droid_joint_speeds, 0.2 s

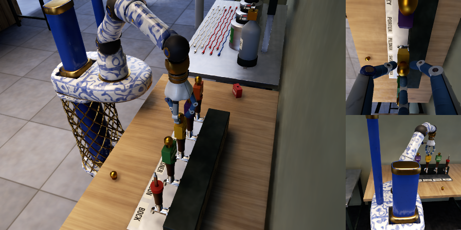R joints 41 40 9 62 -5 78 -7, 520 -337 306, 2 0 -100, 90 -44 1, 33, tips 0 -25 146, 21 13 147, -21 13 146. Torso joints 571. Base. Camera 766 -1020 941, -28 70 -66, 94 34 -4

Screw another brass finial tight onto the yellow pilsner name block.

[0.18, 0.05, 0.35, -0.04, -0.26, 0.06, -1.86, 0.77, 0.000, 0.000, 0.000, 0.000, 0.000, 0.000, 0.000, 0.000, 0.000, 0.000, 0.000, 0.000, 0.00]
